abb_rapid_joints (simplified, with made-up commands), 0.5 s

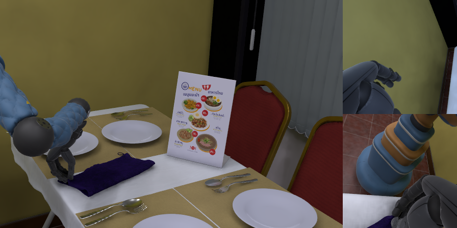R joints -46 45 35 127 71 -88 -95, 181 -454 27, 6 -33 -94, -17 93 -33, 0, tips 18 40 122, 24 55 124, 6 55 123, -13 53 121. L joints 122 -4 -58 67 66 -115 63, 496 -49 576, 0 0 -100, -100 0 0, 96, tips 17 13 122, 29 -106 123, 6 -107 125, -18 -107 121. Torso joints 339. Camera -992 -969 712, 92 16 -35, 18 -98 5
T_ROB_R: MoveAbsJ [-46.5,45.4,34.8,127.2,71.4,-87.7,-95.2], v10, fine, tool0;
T_ROB_R: g_MoveTo 0.0;
T_ROB_R: Set_thumb [17.6,39.9,121.6];
T_ROB_R: Set_index [24.3,55.4,123.5];
T_ROB_R: Set_middle [5.6,54.7,123.3];
T_ROB_R: Set_ring [-13.1,52.5,121.2];
T_ROB_L: MoveAbsJ [122.4,-4.1,-57.7,67.2,65.5,-114.9,63.0], v10, fine, tool0;
T_ROB_L: g_MoveTo 96.0;
T_ROB_L: Set_thumb [16.9,12.6,122.0];
T_ROB_L: Set_index [29.1,-106.0,123.5];
T_ROB_L: Set_middle [5.6,-106.9,124.6];
T_ROB_L: Set_ring [-18.0,-107.0,121.0];
Set_torso [339.1];

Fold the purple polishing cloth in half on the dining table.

T_ROB_R: MoveAbsJ [-45.7,45.9,35.9,124.1,76.5,-88.8,-97.9], v30, fine, tool0;
T_ROB_R: g_MoveTo 27.7;
T_ROB_R: Set_thumb [16.6,24.7,123.7];
T_ROB_R: Set_index [25.3,69.0,124.6];
T_ROB_R: Set_middle [5.6,68.9,124.6];
T_ROB_R: Set_ring [-15.0,69.6,120.9];
